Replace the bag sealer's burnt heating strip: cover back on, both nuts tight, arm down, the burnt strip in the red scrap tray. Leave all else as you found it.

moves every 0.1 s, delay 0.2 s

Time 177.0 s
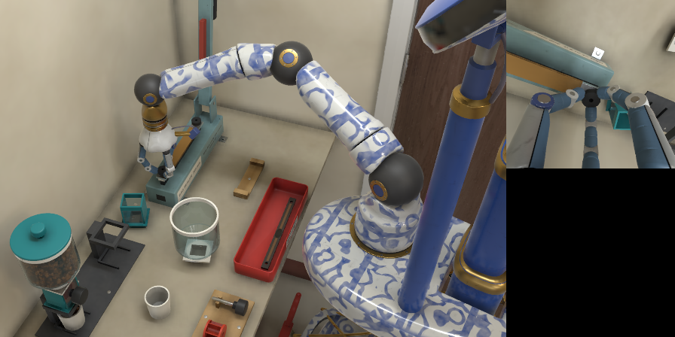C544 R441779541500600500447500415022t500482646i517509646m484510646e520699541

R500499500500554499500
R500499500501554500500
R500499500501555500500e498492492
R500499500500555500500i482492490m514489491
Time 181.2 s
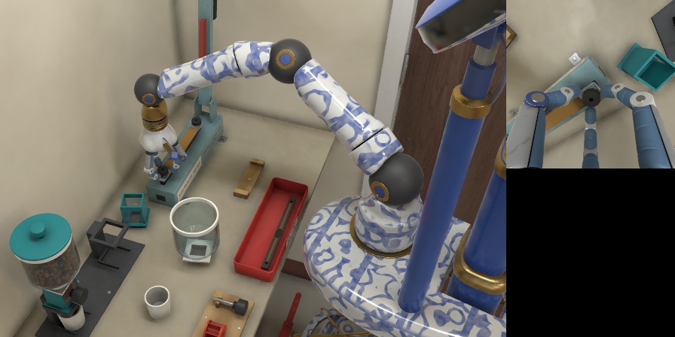C544 R441779541500600500401500486035t500475646i522512646m478513647e519695537

R500500500500446500500
R500500500500446500500
R500500500500445501500
R500500500500445500500e502511508
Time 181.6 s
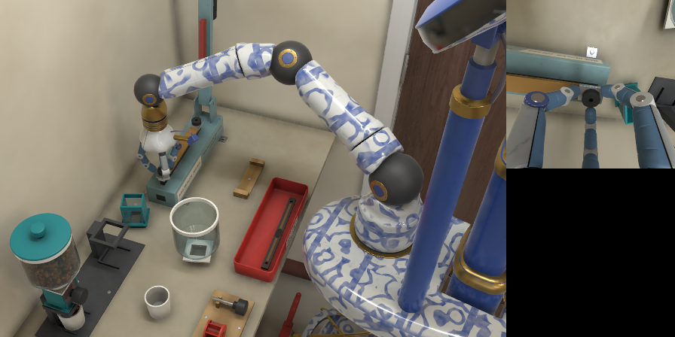C544 R441779541500600500442500418035t500475646i522512646m478513647e520698541

R500500500500446500500
R500500500499446500500
R500499500499445501500
R501500500500445501500e501508506
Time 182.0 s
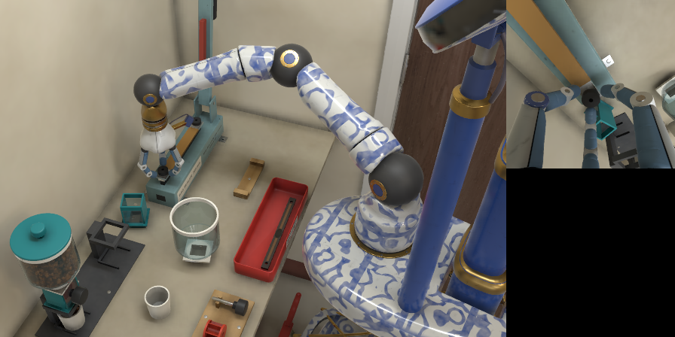C544 R441779541500600500521500402035t500475646i522512646m478513647e521702544

R501500500500445501500
R500500500500449500500
R500500500500469500500
R500500499500489500500
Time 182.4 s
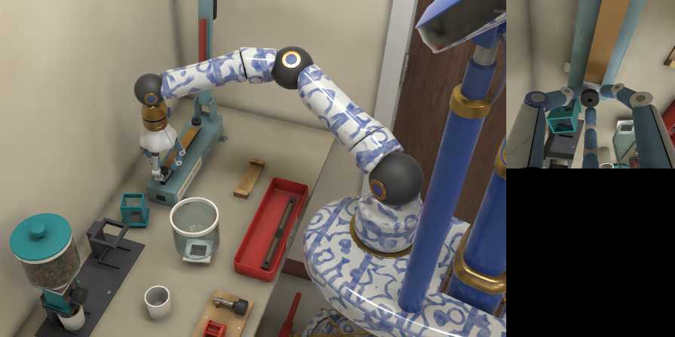C544 R441779542500600500586500449035t500475646i522512646m478513647e521706546

R500500500
hold
Rt500502500i498499500m503498500
Rt500505500i496498500m505497500
R499500500
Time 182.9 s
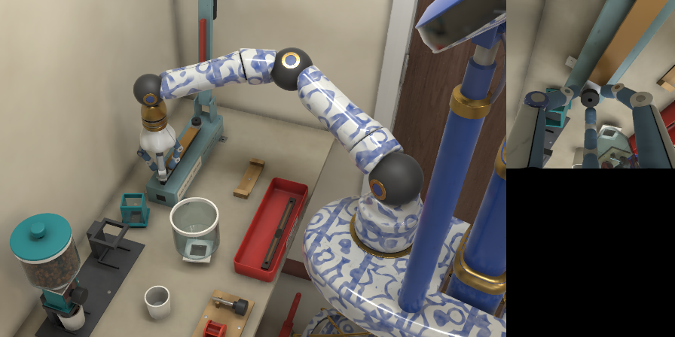C544 R441779541501600500594500466035t500475646i522512646m478513647e521707546

Rt500505500i496498500m505497500
Rt500505500i496498500m505497500
Rt500505500i496498500m501499499
R500500500500504500500t500503498i496498498m505497497e502503502
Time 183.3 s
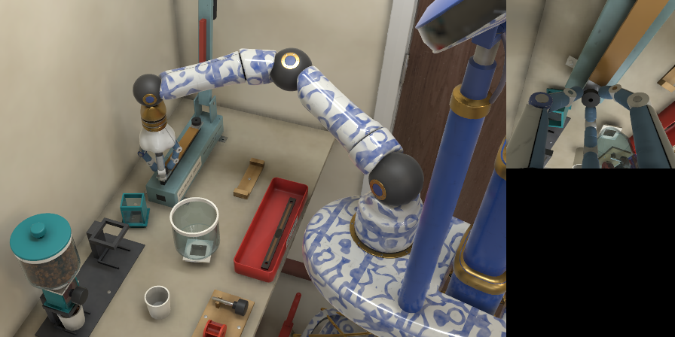C544 R441779541501600500594500465026t500479646i518511646m482511647e521707546

R500500500500523500500t500508496i490494495m512493494e501501501
R501500500500543500500t500509495i488493493m515491493
R500500499500553500500t500510495i487493493m514491492
R500499500500555500500t500511495i485493493m515490492
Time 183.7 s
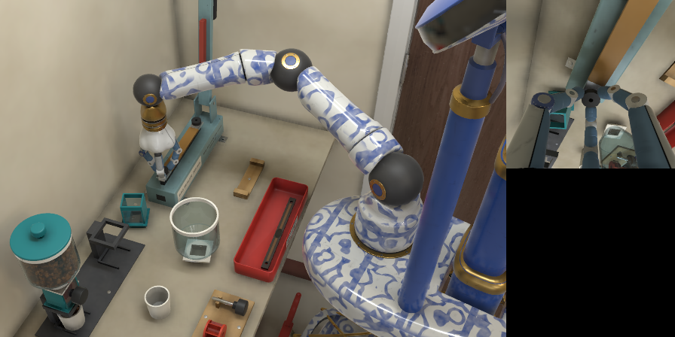C544 R441779541500600500588500452023t500481646i517510646m483511647e521707547

R500499500500555499500t500512494i484492491m516489491e499492495
R500499500501554499500t500513494i482492491
R500499500501554499500
R500499499500555500500m516489490e499492494
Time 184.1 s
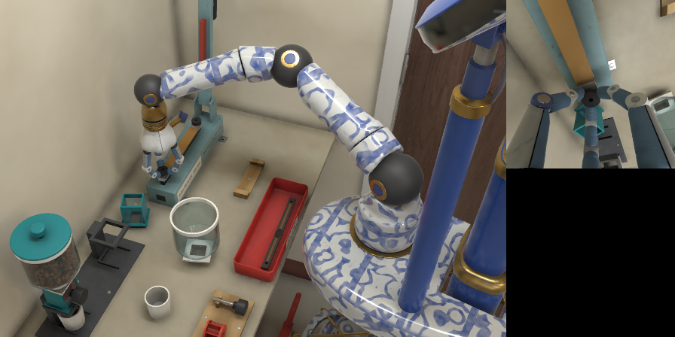C544 R441779541500600500526500403022t500481646i517509646m484510646e521703544

R500499500500555500500
R500499500500554500500
R500499499500554499500e498493493
R500499500500555499500
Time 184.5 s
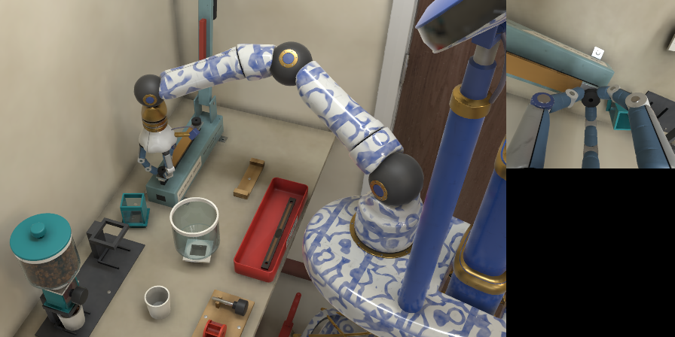C544 R441780541500600500447500415022t500481646i517509646m484510646e520699541

R500499500500555500500
R500499499500555500500
R500499500500554500500e497493492
R499499499500554500500
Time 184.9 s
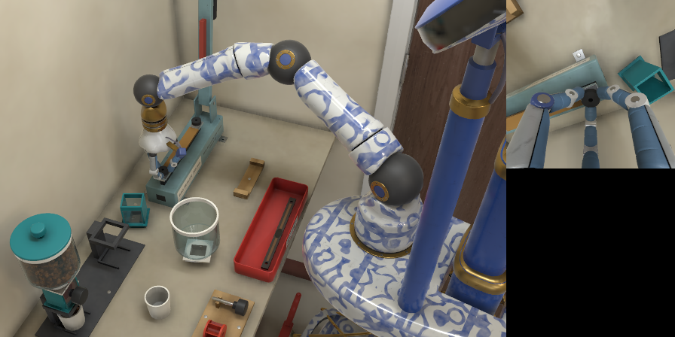C544 R441780541500600500402500482021t500481646i517509646m484509646e519695538

R500499500500555500500
R500499500500555499500e496494491
R500499500500554499500
R500499500500554500500
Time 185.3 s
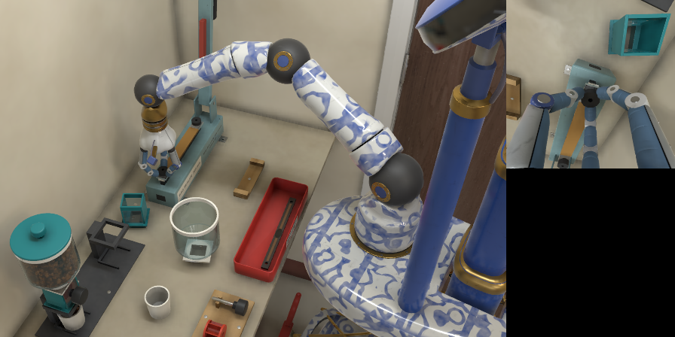C544 R441780541500600500420500560021t500481646i516509646m484509646e518692534

R500499500501555500500
R500499500501555500500e497495490
R500499500500554500500
R500499500500554500500
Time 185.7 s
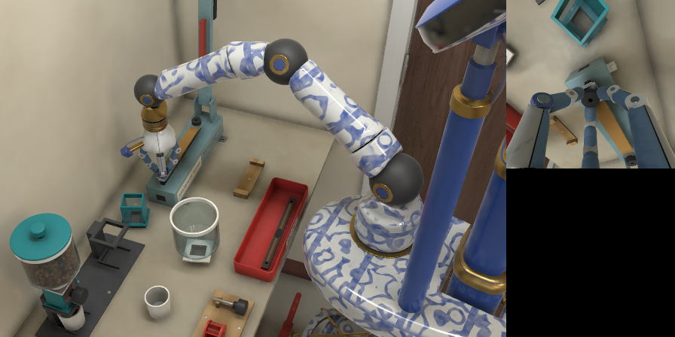C544 R441780541500600500490500599021t500481646i516509646m484509646e516689529

R500499500500555500500
R500499500500555500500
R500499500500554499500e496497490
R500499500500550499500
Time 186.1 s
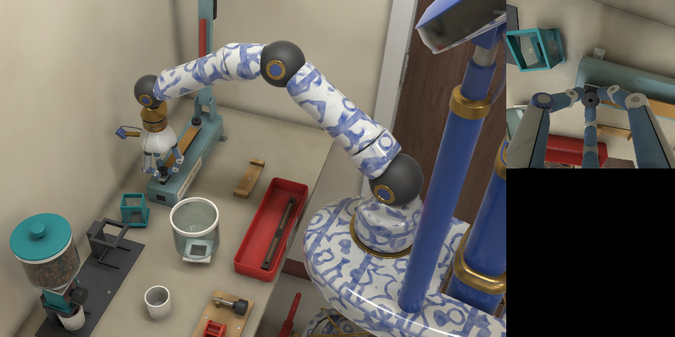C544 R441780541500600500566500575021t500481646i516509646m483509646e514687524

R500499500500532500500
hold
Rt500511495i486493493m514490493
R500499500500500500500t500509496i489495494m511492495
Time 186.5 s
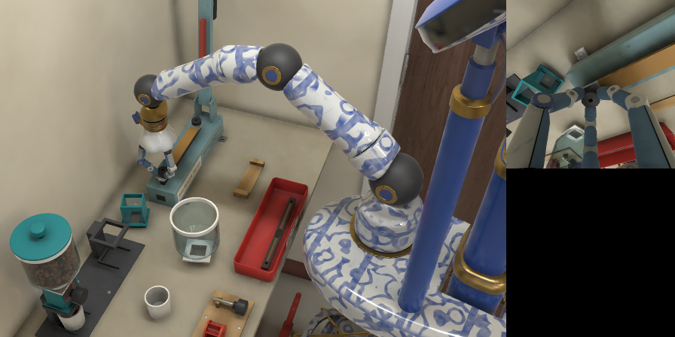C544 R441780541500600500599500517022t500481646i516509646m483509646e513686520

hold
Rt500507497i491496496m509494496
Rt500502499i497498499m503498499
Rt500499500i501500500m500500499
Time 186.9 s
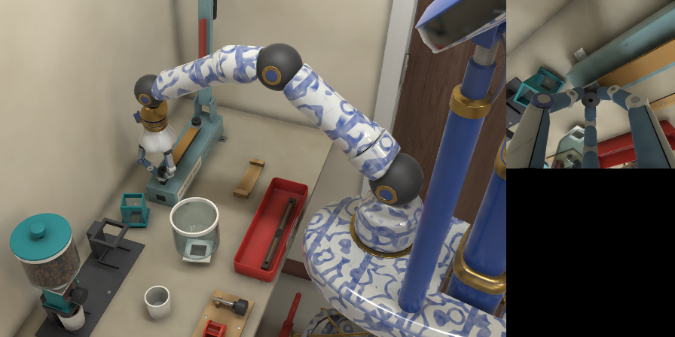C544 R441780541500600500599500515023t500481646i517510646m483510647e513686520

Rt500499500m499500500
R500500500500496500500t500498500i501501500m499501500
R500500500500477500500t500498500i502501500m498501500
R500500500500457500500t500496500i503502500m496502500
R500500500500447500500i504502500
R500499500500446501500i503501500e506504514
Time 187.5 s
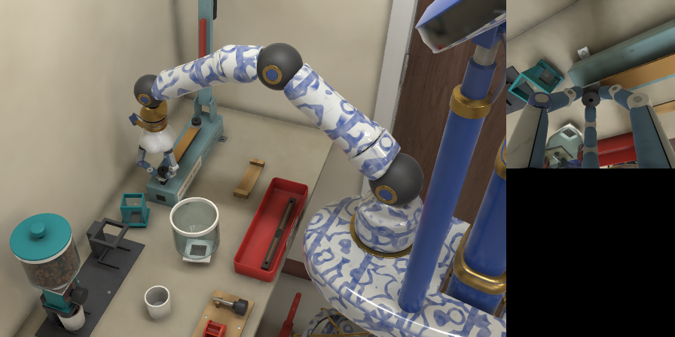C544 R441780541500600500592500538028t500478646i519511647m481511647e513686521

R501499500500446501500
R501500501500446500500t500499500
R500500500500445500500
R500500500500445500500
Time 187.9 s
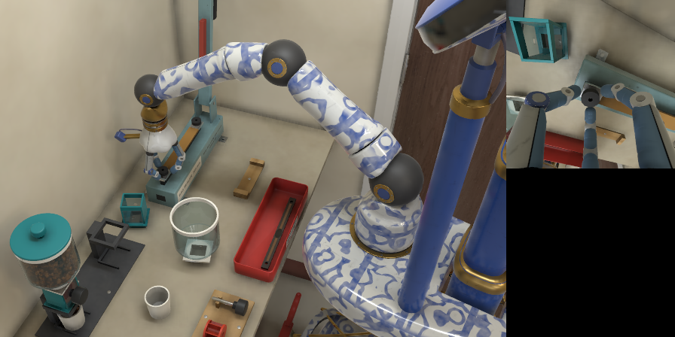C544 R441780541500600500535500594034t500475646i522512647m478512647e515688526

R500500500500446500500e505507513
R500500500500446500500
R500500501499446500500
R500500500499445500500
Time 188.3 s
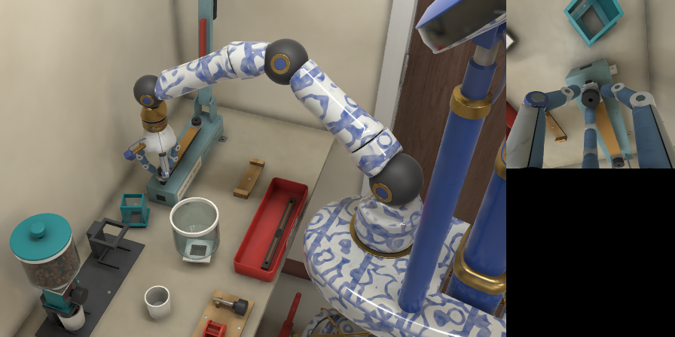C544 R441780541500600501455500589035t500475646i522512647m478513647e517690531

R500500500500445501500
R500500500500446501500e504508511
R500500499500446500500
R500500500500445500500
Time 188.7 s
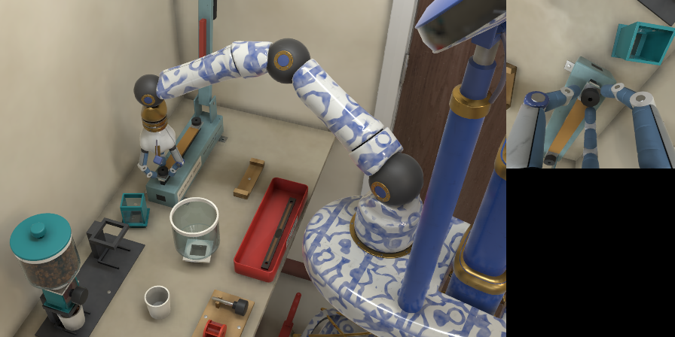C544 R441780541500600500404500528035t500475646i522512647m478513647e518693535

R500500500500445500500
R501499500500446500500e503510510
R500500500500446500500
R500500500500445500500
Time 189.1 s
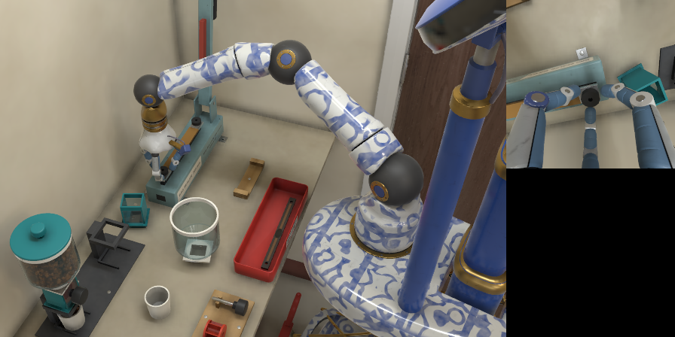C544 R441779541500600500415500448035t500475646i522512647m478513647e519697539

R500500500499445500500
R500500500499446500500
R500500500500446501500e502510508
R501500500500445501500
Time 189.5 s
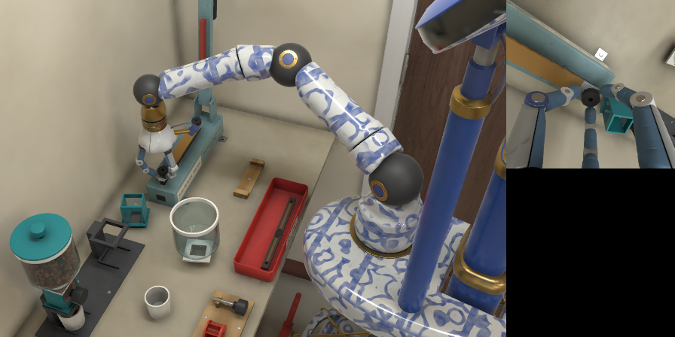C544 R441779541500600500480500402035t500475646i522512647m478513647e520701542

R501500500500445501500
R500500500500446500500
R500499500500446500500e500510505
R500500500499449501500
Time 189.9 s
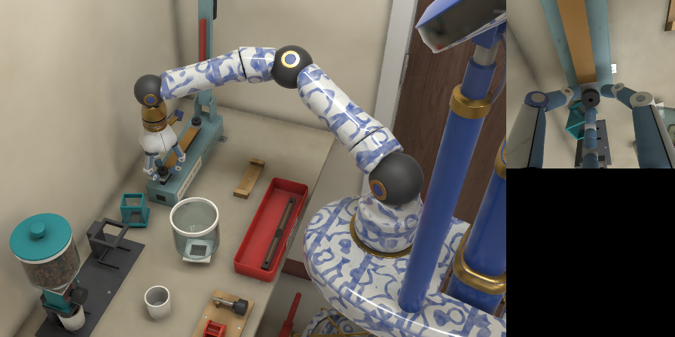C544 R441779541500600500559500419035t500475646i522512647m478513647e521704545

R500500500500468501500
R500500499500489500500
hold
hold
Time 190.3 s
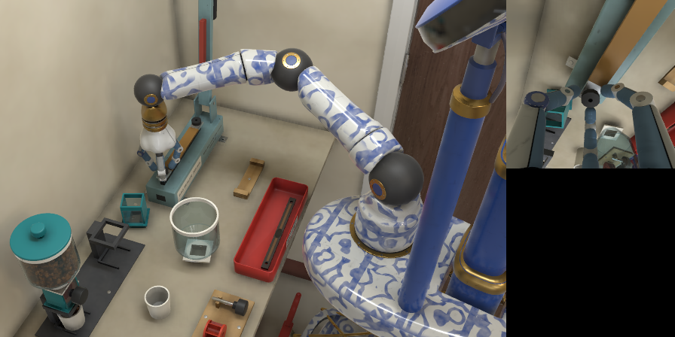C544 R441779541500600500594500465035t500475646i522512647m478513647e521707547

Rt500502500i498499500m504498499
R500499500500500500500t500505500i496498500m505497499
Ri496498500m505497500
Rt500505500i496498500m504498500
Rt500505500i496498500m504498500
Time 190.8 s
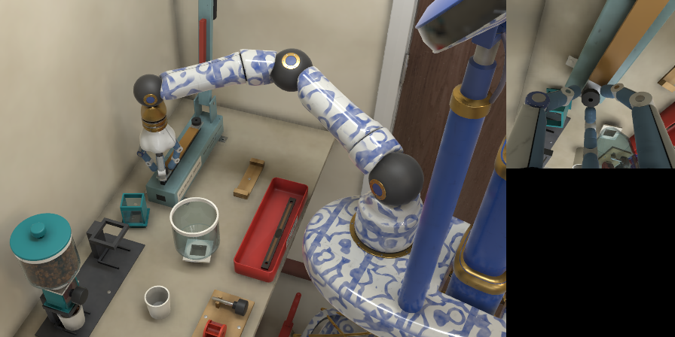C544 R441779541500600500594500466031t500477646i521512647m480511647e521708547

R500500501500504500500t500499500i496498500m501500500
R501500500500523500500t500503499i496498498m504498498
R501500500501543500500t500508496i490494494m511493494e500493497
R500500500501553499500t500514494i484492491m517489490
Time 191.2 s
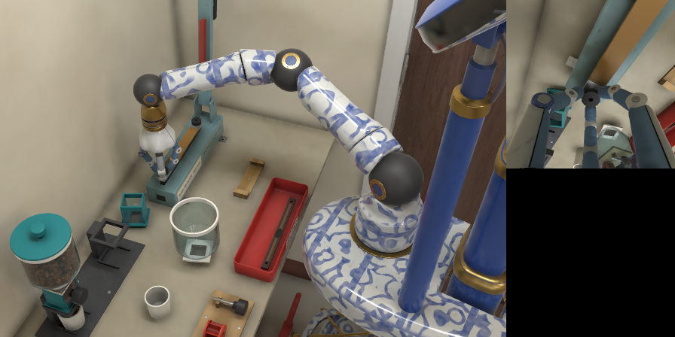C544 R441779541500600500593500463024t500480647i518510647m482510647e521707547

R500500500500555499500t500515493i483492491m518488490
R500500500500555500500e499493496
R500499500500554500500
R500499500500555499500
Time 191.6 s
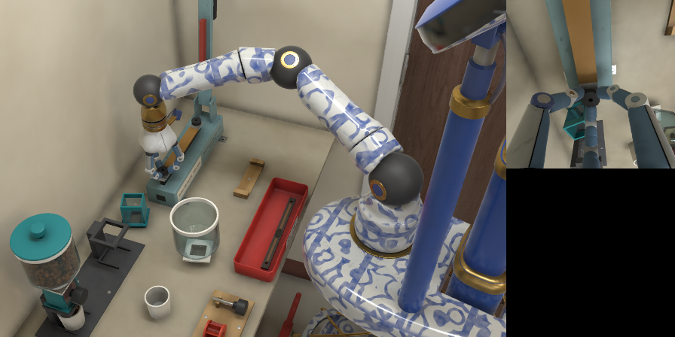C544 R441780541500600500545500411022t500481646i517509646m484510646e521704545

R500499500500555499500t500513494e498492494
R500499500501554500500
R500499500501554500500
R500499500500555499500e498494493
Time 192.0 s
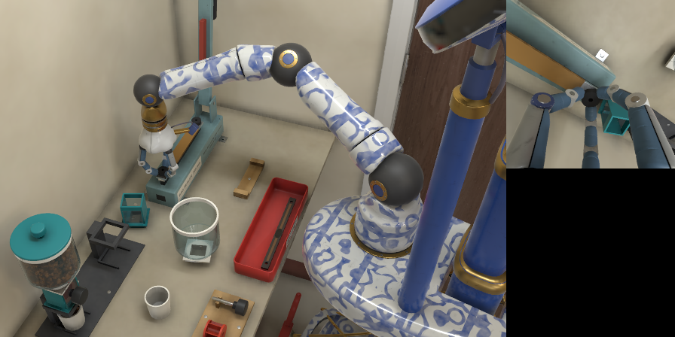C544 R441780541500600500465500406022t500481646i517509646m484510646e520700542

R500499500500555500500i483493491m516488490
R500499500500555500500
R500499500500555500500
R500499500500555500500e497493492
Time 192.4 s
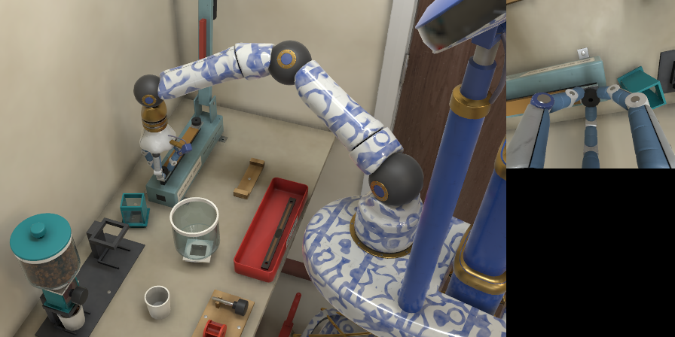C544 R441780541500600500408500462022t500481646i517509646m484510646e519697539

R500499500500554500500
R500499500500554500500
R500499500500555499500
R500499500500555499500e497495492
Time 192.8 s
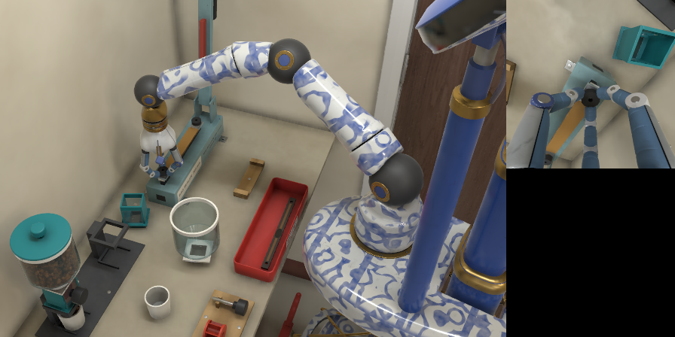C544 R441780541500600500409500542022t500481646i516509646m484509646e518693535

R500499500500554500500
R500499500500554500500
R500499500500555500500m516488490
R500499500500555500500
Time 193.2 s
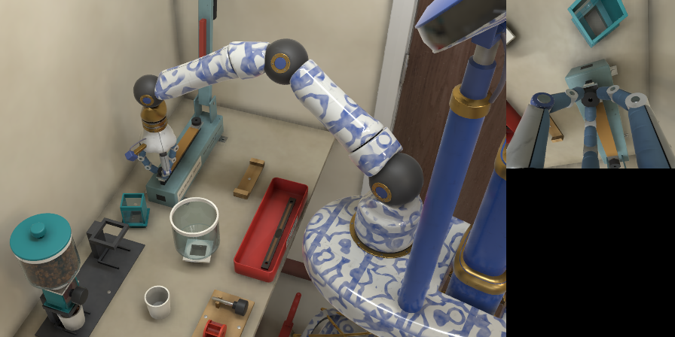C544 R441780541500600500470500595022t500481646i516509646m484509646e517691531

R500499500501554500500e497495490
R500499500501554500500
R501499500500555500500
R501499500500555500500
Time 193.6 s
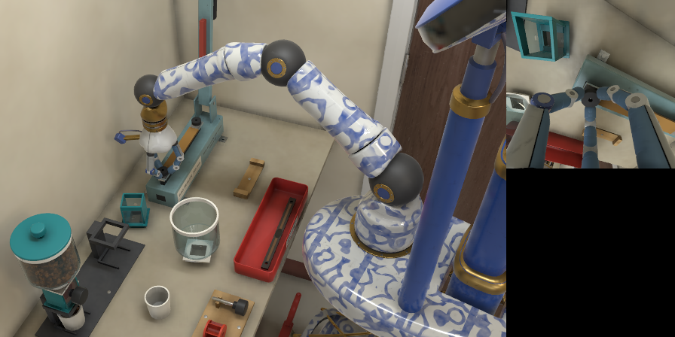C544 R441780541500600500549500587022t500481646i516509646m483509646e515688526

R500499500500551500500
R500499500500531500500
R500499500500511500500
hold
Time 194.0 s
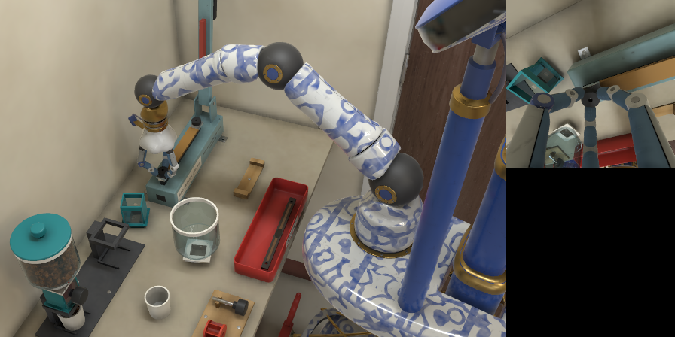C544 R441780541500600500597500524022t500481646i516509646m483509646e513686521

hold
hold
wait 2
R500498500
hold
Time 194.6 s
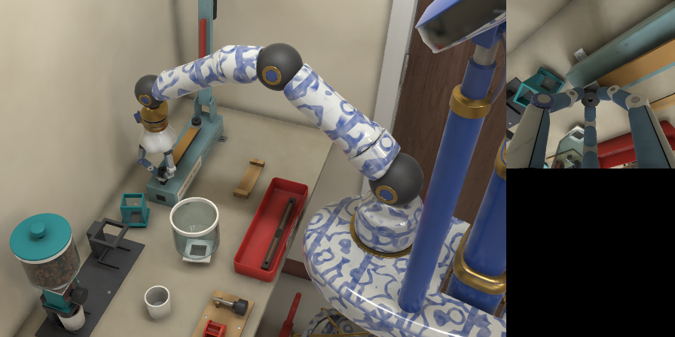C544 R441780541500600500599500515022t500481646i516510646m483509646e513686520

hold
Rt500510495i488494494m513491493
R500499500500499500500t500504498i496498498m504497498
Rt500499500i501500500m499500500
R500499500500497500500t500499500i501501500m499500500
R500499500500478500500t500498500i502501500m499501500e503502507
R500499500500457500500t500498500i502501500m499501500
R501499500500447500500t500496500i503501500m497502500
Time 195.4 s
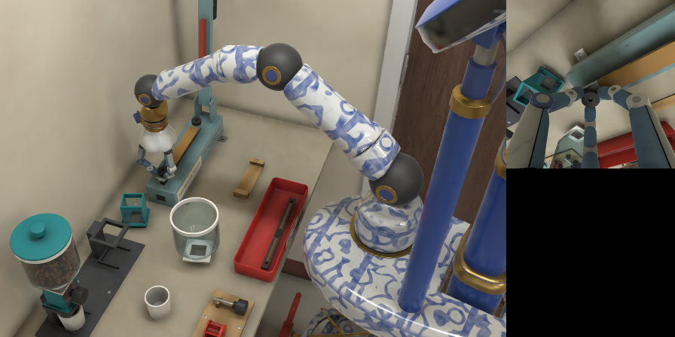C544 R441780541500600500598500517025t500480646i517511646m481510647e513686520

R500500500500445500500
R500500500500446500500i502501500e505505513
R500500500500446500500t500498500i502501500m499501500
R501500500500445500500
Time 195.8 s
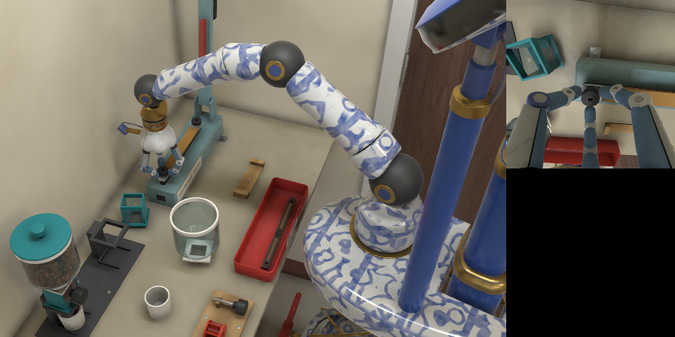C544 R441780541500600500562500579031t500476646i520512646m479511647e514687525

R500500500499445500500m500501500
R500500500499446500500e505507513
R500500500499446501500
R500500500500446501500
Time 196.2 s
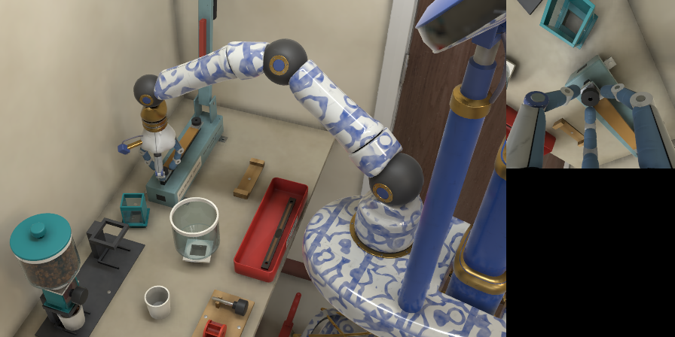C544 R441780541500600500484500599035t500474646i521513646m478512647e516690530

R501500500500446500500
R500500500500445500500e503509511
R500499500500445500500
R500500500500446500500
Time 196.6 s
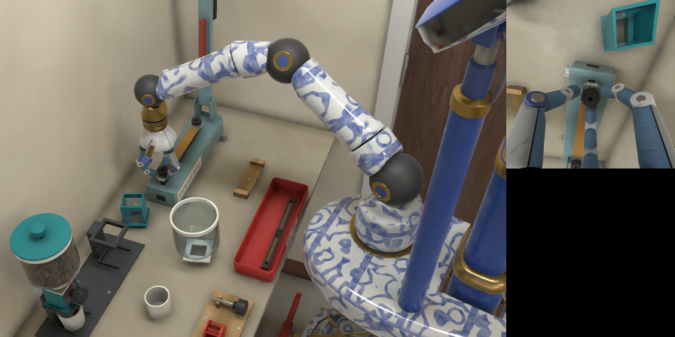C544 R441780541500600500417500556035t500474646i522513646m478513647e518692534

R500500499499446500500
R500500499499445500500e503510509
R500500500500445501500
R500500500500446501500
